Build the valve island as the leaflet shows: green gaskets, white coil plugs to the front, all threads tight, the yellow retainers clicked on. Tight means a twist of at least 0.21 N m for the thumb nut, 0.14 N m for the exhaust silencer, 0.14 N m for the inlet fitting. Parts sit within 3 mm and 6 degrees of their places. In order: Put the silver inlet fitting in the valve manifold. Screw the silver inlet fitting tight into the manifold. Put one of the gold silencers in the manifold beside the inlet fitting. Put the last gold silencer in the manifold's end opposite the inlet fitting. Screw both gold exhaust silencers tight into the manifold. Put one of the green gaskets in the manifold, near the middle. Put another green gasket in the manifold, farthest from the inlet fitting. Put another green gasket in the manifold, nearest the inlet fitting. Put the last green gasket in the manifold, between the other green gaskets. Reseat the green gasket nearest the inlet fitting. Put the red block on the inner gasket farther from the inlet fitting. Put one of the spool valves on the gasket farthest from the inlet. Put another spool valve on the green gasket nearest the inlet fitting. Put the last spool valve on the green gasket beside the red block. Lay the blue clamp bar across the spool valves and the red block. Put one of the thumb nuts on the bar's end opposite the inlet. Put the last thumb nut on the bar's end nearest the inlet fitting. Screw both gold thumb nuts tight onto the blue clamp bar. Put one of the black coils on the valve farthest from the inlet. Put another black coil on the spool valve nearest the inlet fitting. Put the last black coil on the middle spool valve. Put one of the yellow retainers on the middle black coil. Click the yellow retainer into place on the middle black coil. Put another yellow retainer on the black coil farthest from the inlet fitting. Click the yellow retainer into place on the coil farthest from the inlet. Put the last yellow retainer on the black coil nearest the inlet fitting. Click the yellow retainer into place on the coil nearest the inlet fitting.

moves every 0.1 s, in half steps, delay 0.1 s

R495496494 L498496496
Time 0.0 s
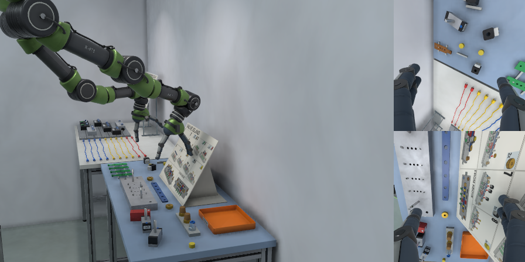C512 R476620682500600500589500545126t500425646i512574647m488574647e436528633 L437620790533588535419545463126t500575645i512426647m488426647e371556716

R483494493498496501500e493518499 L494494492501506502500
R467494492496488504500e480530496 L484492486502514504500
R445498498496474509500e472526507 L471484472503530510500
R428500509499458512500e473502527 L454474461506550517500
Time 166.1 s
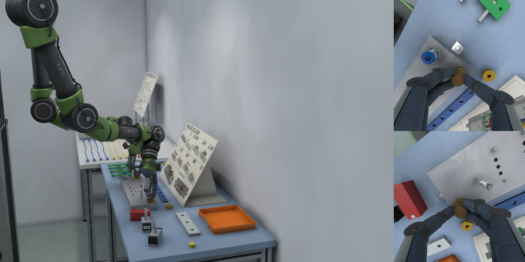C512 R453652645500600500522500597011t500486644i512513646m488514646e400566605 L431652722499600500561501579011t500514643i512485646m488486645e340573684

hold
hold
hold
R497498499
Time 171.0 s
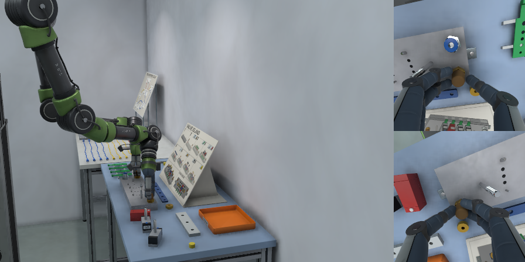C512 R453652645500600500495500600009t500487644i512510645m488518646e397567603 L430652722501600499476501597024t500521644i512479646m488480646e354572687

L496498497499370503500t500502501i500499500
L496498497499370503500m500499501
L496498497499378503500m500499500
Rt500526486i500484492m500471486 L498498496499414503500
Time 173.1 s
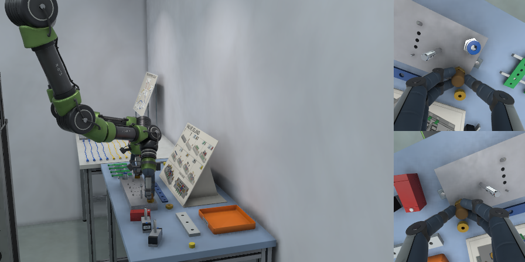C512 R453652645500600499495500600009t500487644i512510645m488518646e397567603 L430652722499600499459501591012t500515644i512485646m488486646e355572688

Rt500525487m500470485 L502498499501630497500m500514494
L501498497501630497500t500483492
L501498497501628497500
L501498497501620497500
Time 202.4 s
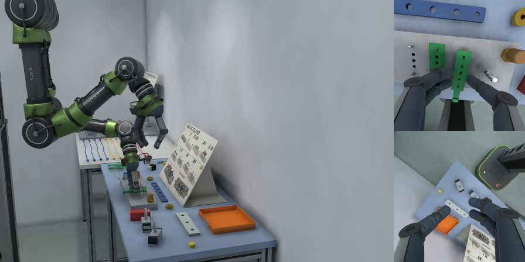C512 R464581570499600500411499546031t500476645i512524647m488524646e377573579 L436652663508600503530501405021t500520645i512482646m488480646e343573685

hold
hold
L501500502500496496500
L501502502500492491500
L502502504501488488500
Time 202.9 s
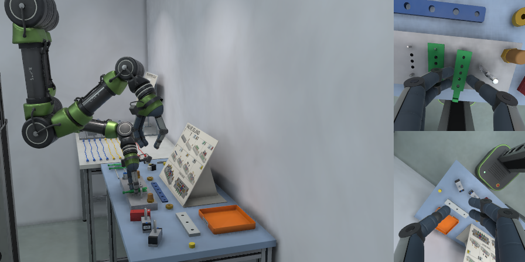C512 R464581570499600500411499546031t500476645i512524647m488524646e377573579 L436652663510599503531500405021t500520645i512482646m488480646e342573685

L504502503503488487500
L504502503
L500506500
L498508501
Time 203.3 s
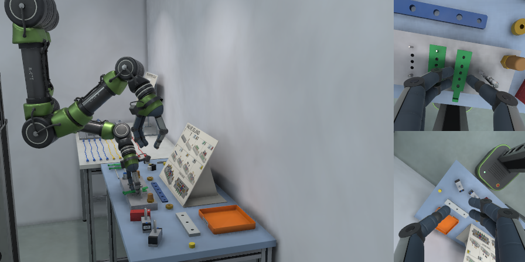C512 R463581570499600500411499546031t500476645i512524647m488524646e377573579 L437653664515599505536499407021t500520645i512482646m488480646e340573685

L498508501
L498508501
L497506499
L497506499
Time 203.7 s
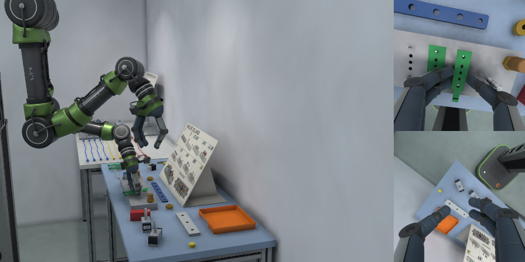C512 R464581570499600500411499546031t500476645i512524647m488524646e377573579 L437654664516599505537499407021t500520645i512482646m488480646e340573685

L497504499
hold
L498502501
hold
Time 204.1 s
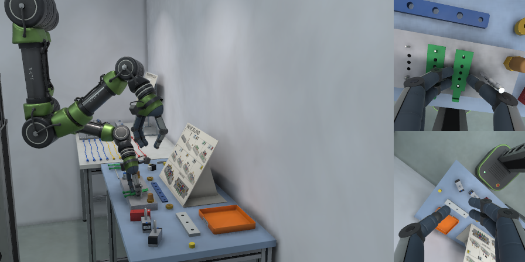C512 R463581570499600500411499546031t500476645i512524647m488524646e377573579 L437655664516599505536499407022t500521645i512482646m488480646e341573685

Lt500498500
hold
Lt500498500
L498500501t500499499i500501500
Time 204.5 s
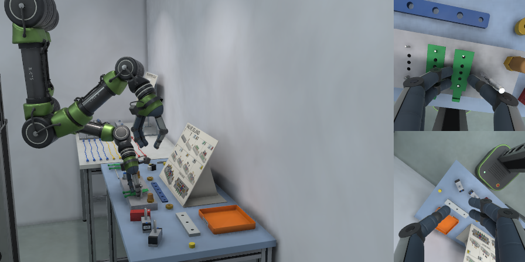C512 R463581570499600500411499546031t500476645i512524647m488524646e377573579 L437655664515599505536499407024t500522646i512481646m488480646e341573685

Lt500500499i500499500m500499500
Lt500501499i500498500m500498500
Lt500502500i500497500m500497500
Lt500504500i500496499m500496500
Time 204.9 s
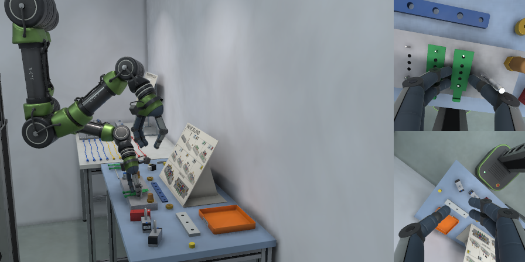C512 R464581570499600500411499546031t500476645i512524647m488524646e377573579 L437655664515599505536499407028t500524645i512479647m488479645e341573685

Lt500506500i500494500m500492501
L499498498t500507500i500494500m500491501
L500496500t500506500m500490501
L500488500m500491501
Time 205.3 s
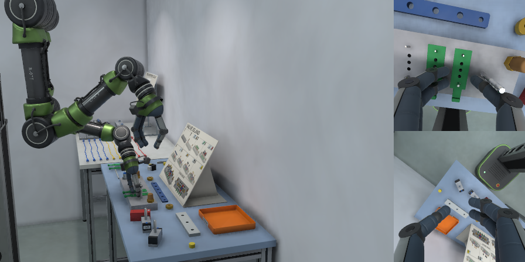C512 R463581570499600500411499546031t500476645i512524647m488524646e377573579 L437655664515599505536499407039t500529645i512473646m488473646e340573685

L498476501m500494501
L498454501498500496500t500502501m500499501
L497436504499502494500m500504500
L493424517501510493500t500500501m500505500
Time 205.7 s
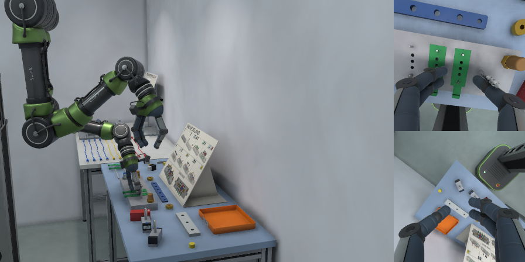C512 R464581570499600500411499546031t500476645i512524647m488524646e377573579 L437650664516599504536498407046t500532646i512472646m488467647e338573685

L486422534503522492500t500499500
L475438562508542489500t500498500
L464458589513562487500t500497499
L455480616524580486500
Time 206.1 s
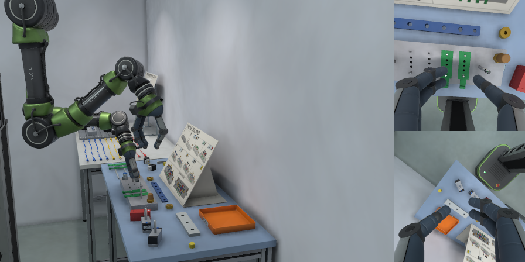C512 R464581570499600500411499546031t500476645i512524647m488524646e377573579 L435638671523597504520499402043t500532646i512472646m488471647e332572684

L448492633533592486500
L443498642541598488500
L443500645548598494500
L443500647553598503500
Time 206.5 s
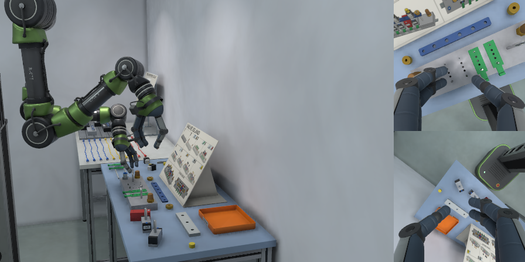C512 R464581570499600500411499546031t500476645i512524647m488524646e377573579 L427636694535593506467518407041t500530645i512472646m488471647e331572681

L443502647555596511500
L446500648555596520500
L446500648552596528500
L446500648550596533500
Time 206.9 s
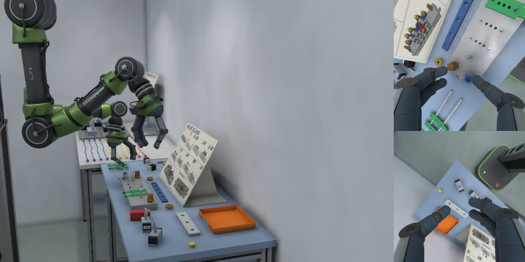C512 R464581570499600500411499546031t500476645i512524647m488524646e377573579 L418636720537592514423539450041t500530645i512472646m488471647e336572681

L444500648546596538500
L445500650537598542500
L447500649529600546500
L448500651519602547500
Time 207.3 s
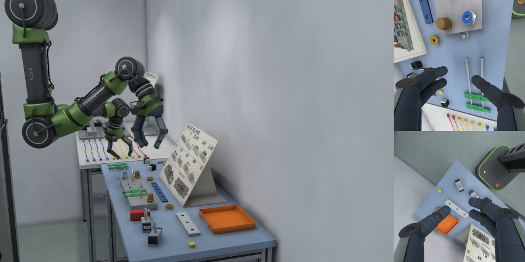C512 R464581570499600500411499546031t500476645i512524647m488524646e377573579 L409636746527595517404526511041t500530645i512472646m488471647e342573684

L448504651510604547500
L446514652503604541500
L447528649498602537500
L451544636495594527500
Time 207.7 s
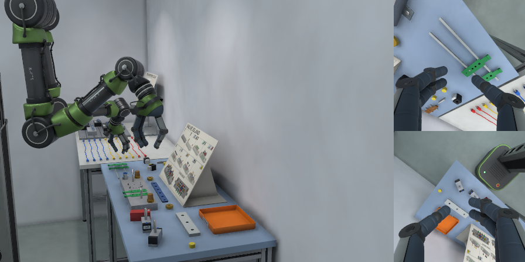C512 R464581570499600500411499546031t500476645i512524647m488524646e377573579 L401638772511599509426502567041t500530645i512472646m488471647e350572693

L458558617495582521500
L469562585494562514500
L478558558496544509500
L489544532497524504500
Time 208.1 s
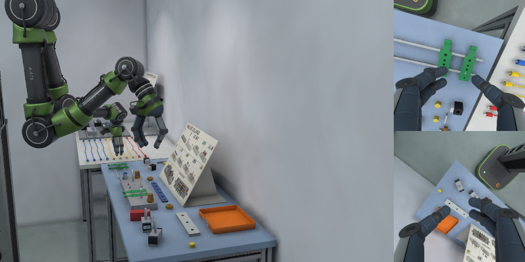C512 R463581570499600500411499546031t500476645i512524647m488524646e377573579 L394648791501600501463500593041t500530645i512472646m488471647e355570704

L496530513
L499514503
hold
hold
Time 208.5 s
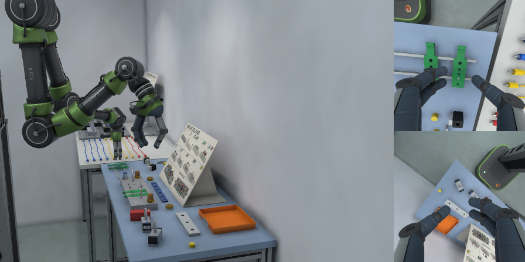C512 R463581570499600500411499546031t500476645i512524647m488524646e377573579 L393653794500600500470500595041t500530645i512472646m488471647e356569707

L499500498500500500500
hold
hold
L502508499m500501500
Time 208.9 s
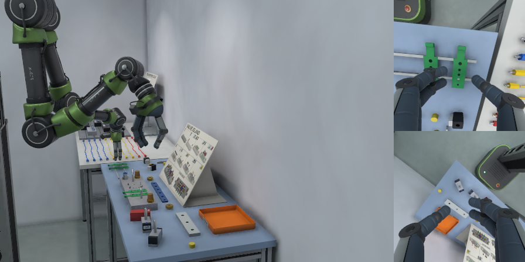C512 R463581570499600500411499546031t500476645i512524647m488524646e377573579 L393653794500600500470500595041t500530645i512472646m488471647e356569707

L502518499
L502532499
L500540500
L500540500
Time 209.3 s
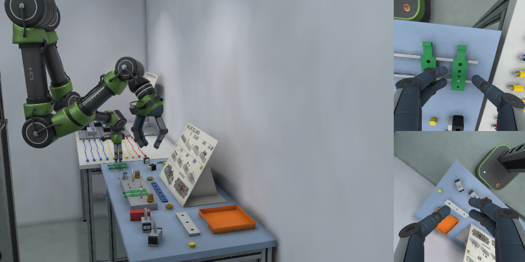C512 R463581570499600500411499546031t500476645i512524647m488524646e377573579 L393658794500600500470500595041t500530645i512472646m488472647e357569709

L499534498
hold
L498508496
hold
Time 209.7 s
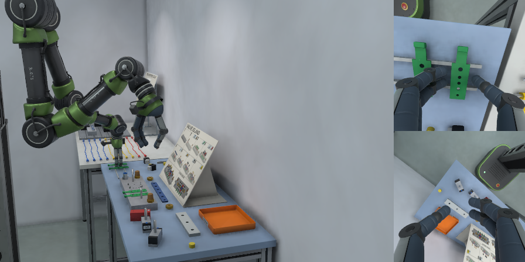C512 R464581570499600500411499546031t500476645i512524647m488524646e377573579 L393663794500600500470500595041t500530645i512472646m488472647e358568711

hold
Lt500497500i500504500m500504500
Lt500490500i500510500m500505500
Li500505500m500505500
Lt500496500i500505500m500505500
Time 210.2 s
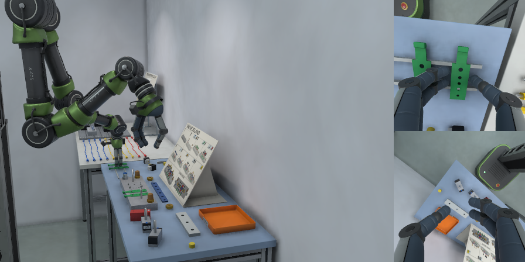C512 R463581570499600500411499546031t500476645i512524647m488524646e377573579 L393663794500600500470500595028t500523645i512478647m488476647e358568711

Lt500501500i500501500m500505500
Lt500499500i500502500m500501500
Lt500497499m500500499
Li500502499m500500499
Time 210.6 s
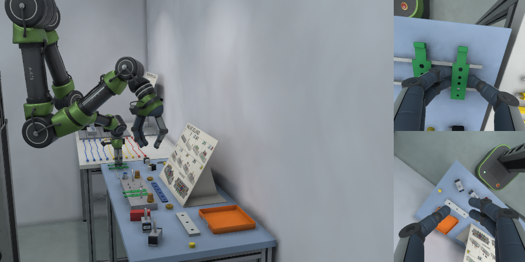C512 R463581570499600500411499546031t500476645i512524647m488524646e377573579 L393663794500600500470500595026t500522645i512479647m488479647e358568711

hold
Lt500498500
hold
hold
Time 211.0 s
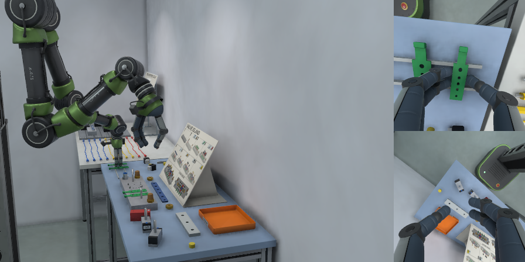C512 R463581570499600500411499546031t500476645i512524647m488524646e377573579 L393663794500600500470500595023t500520645i512480646m488479646e358568711

hold
Lm500501500
hold
hold
hold
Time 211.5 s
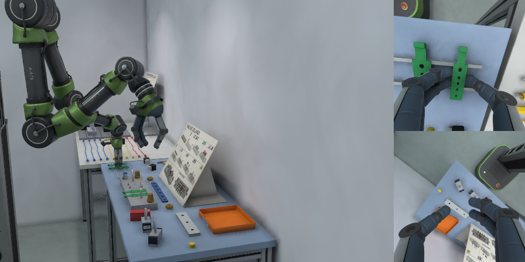C512 R463581570499600500411499546031t500476645i512524647m488524646e377573579 L393663794500600500470500595022t500519645i512480646m488479646e358568711

hold
L500496500
L498494501
L500490500
L497484499
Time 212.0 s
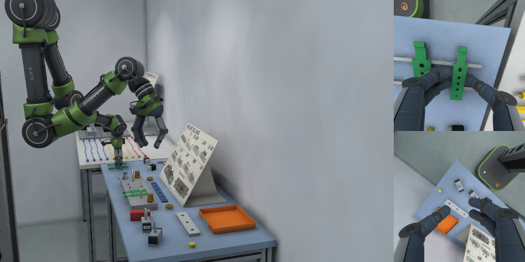C512 R463581570499600500411499546031t500476645i512524647m488524646e377573579 L393662794500600500470500595022t500519645i512480646m488480646e358568711

L498474496
L499456494
L501436488
L509414473
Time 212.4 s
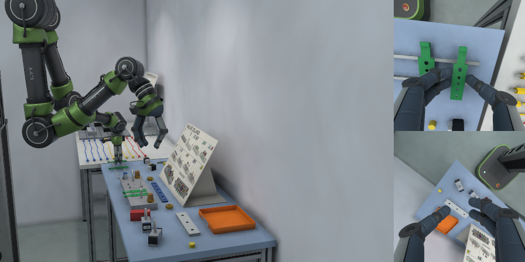C512 R463581570499600500411499546031t500476645i512524647m488524646e377573579 L394655793500600500470500595022t500519645i512480646m488480646e356569707

L515402450
L527404420502500499500
L537416390501500497500
L544440369
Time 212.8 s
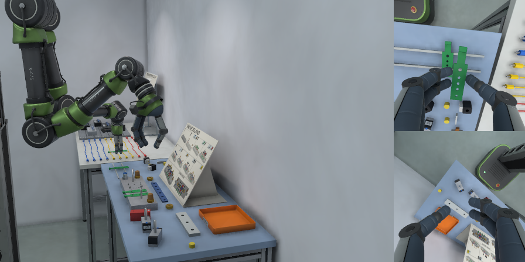C512 R463581570499600500411499546031t500476645i512524647m488524646e377573579 L398639782501600501470499595022t500519645i512480646m488480646e351572696

L549460355500500496500
L550480350
L551492347500500496500
L552500349
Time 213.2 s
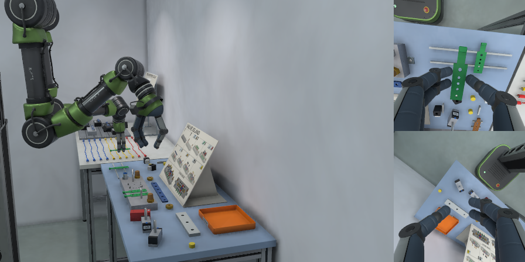C512 R463581570499600500411499546031t500476645i512524647m488524646e377573579 L406634756503600502470499595022t500519645i512480646m488480646e342573685

L551502347498500496500
L551502347500500496500
L551502347
L552506349500500496500
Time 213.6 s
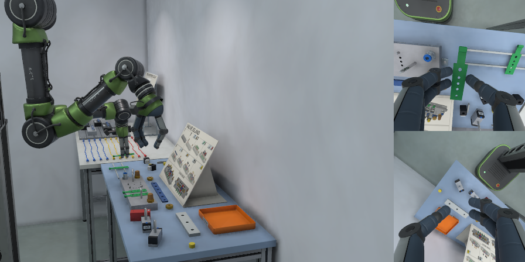C512 R464581570499600500411499546031t500476645i512524647m488524646e377573579 L415634730505600503470498595022t500519645i512480646m488480646e336573683

L551510352
L548522362498500496500
L542534378498500496500
L531552406
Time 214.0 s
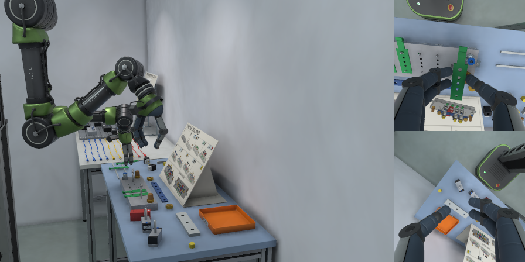C512 R464581570499600500411499546031t500476645i512524647m488524646e377573579 L423637705507600504470498595022t500519645i512480646m488480646e339573685

L522564433
L513568462
L504560482
L499544494
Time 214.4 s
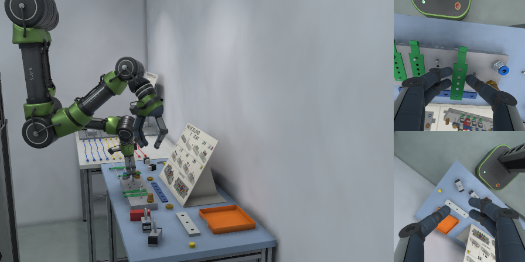C512 R464581570499600500411499546031t500476645i512524647m488524646e377573579 L426648697507600504470499595022t500519645i512480646m488480646e344573685

L497530499499502498500
hold
L498506501
hold
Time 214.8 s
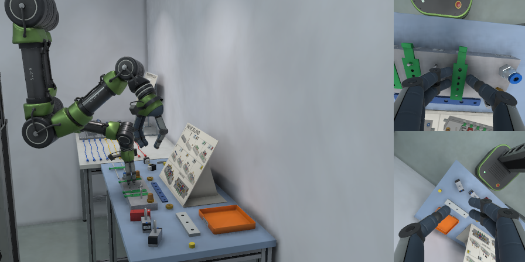C512 R464581570499600500411499546031t500476645i512524647m488524646e377573579 L426652696508600503471499596022t500519645i512480646m488480646e344573685

hold
L501500502500498500500
L504502504498494501500
L505502506498492501500
L504504504
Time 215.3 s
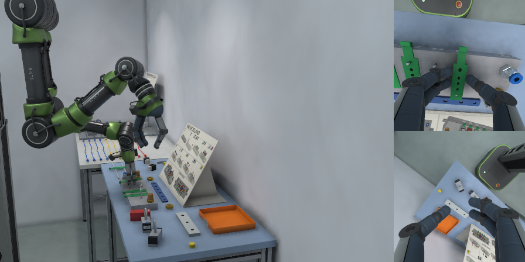C512 R464581570499600500411499546031t500476645i512524647m488524646e377573579 L427653697507600503468500595022t500519645i512480646m488480646e346573685

L501506502
L500508500
L498508501
L497508499
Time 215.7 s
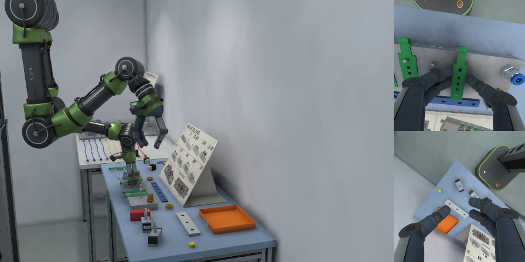C512 R464581570499600500411499546031t500476645i512524647m488524646e377573579 L427654697507600503467500594022t500519645i512480646m488480646e347573685

L497508499
L497506499
L498504501
L498502501
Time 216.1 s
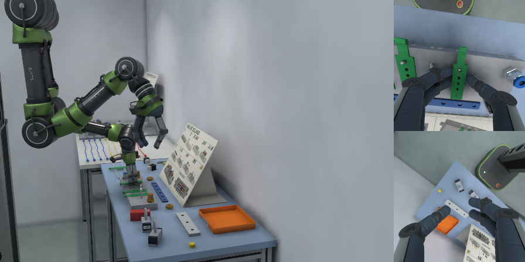C512 R464581570499600500411499546031t500476645i512524647m488524646e377573579 L427655697507600503467500594022t500519645i512481646m488480646e347573685

hold
hold
hold
L498500501t500503500i500498501m500498500
Lt500507501i500494501m500494501
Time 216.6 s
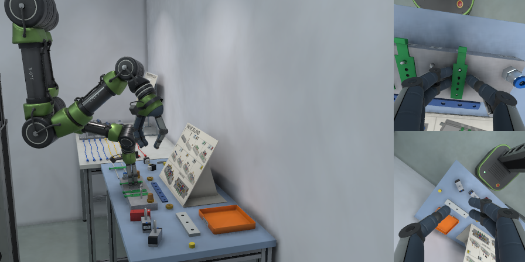C512 R464581570499600500411499546031t500476645i512524647m488524646e377573579 L427655697507600503467500594022t500519645i512480646m488479646e347573685

Lt500510501i500492501m500493501
Li500491501
Lt500507500i500492501m500496500
L497500499t500505500i500493501m500498500
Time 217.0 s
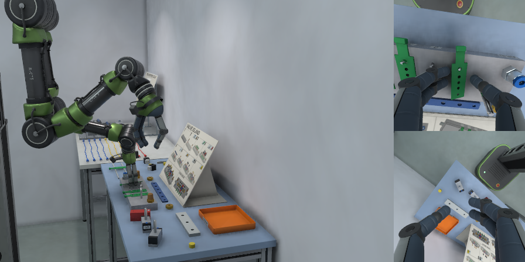C512 R464581570499600500411499546031t500476645i512524647m488524646e377573579 L427655697507600503467500594038t500528646i512474646m488473647e347573685

L497498499i500493501
L497488499
L498476501t500499500
L498454501t500497500i500502500m500502500
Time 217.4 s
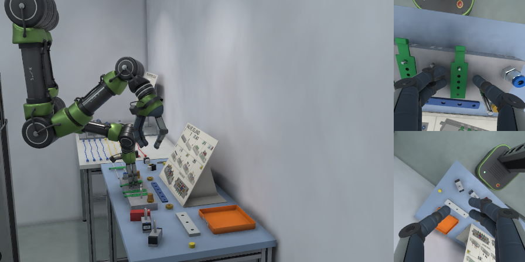C512 R464581570499600500411499546031t500476645i512524647m488524646e377573579 L427654697507600503467500594044t500531646i512468647m488472647e346573685

L497436504i500504499
L491424518
L485422537498500501500t500501500i500502500m500499500
L471438568t500501500
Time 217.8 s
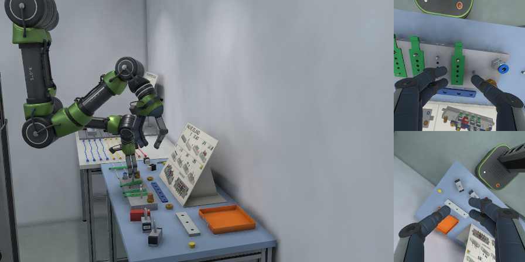C512 R464581570499600500411499546031t500476645i512524647m488524646e377573579 L426642700507600502467500594039t500529646i512472646m488474647e343573685

L462458595499500503500
L452480622
L444492639500502504500
L441498650
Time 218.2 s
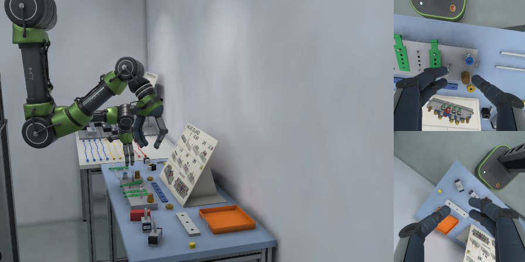C512 R464581570499600500411499546031t500476645i512524647m488524646e377573579 L419636719506600501467501595040t500530646i512472647m488472647e338573684

L440500653500502504500
L438502654
L438504654502502504500
L438514654502502504500
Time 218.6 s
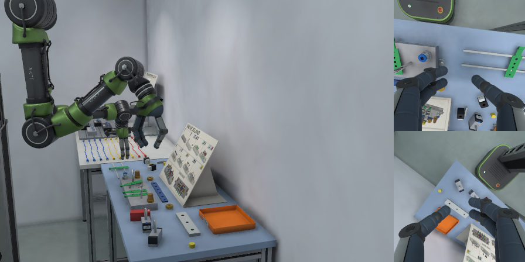C512 R464581570499600500411499546031t500476645i512524647m488524646e377573579 L409637746503600499468502595040t500530646i512472647m488472647e340573683

L441526650502502504500
L445544637502500504500
L454558619502500504500
L466564588
